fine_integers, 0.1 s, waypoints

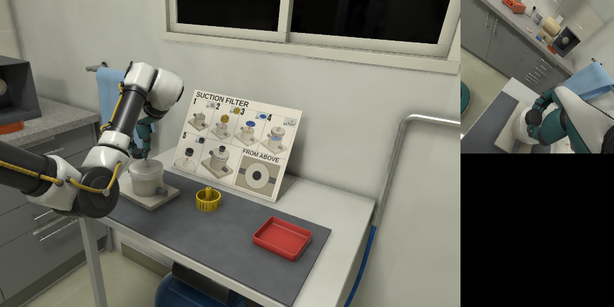R 531 -245 177, 0 0 -100, 39 92 0, 28, tips 16 25 124, 24 69 125, 6 67 125, -10 43 55, -22 42 51. Base. Camera -233 -650 568, 89 17 -42, 21 -98 4
53120,-24457,17730,6188,30753,-32,2771,1644,2527,12408,2358,6868,12535,620,6728,12501,-1000,4337,5542,-2186,4187,5085,0,0,0

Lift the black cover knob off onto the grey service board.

47330,-24787,13151,7055,30635,-35,1234,1795,4132,12000,2289,5958,12319,620,6177,12302,-1013,4367,5517,-2134,4145,5132,8,0,2
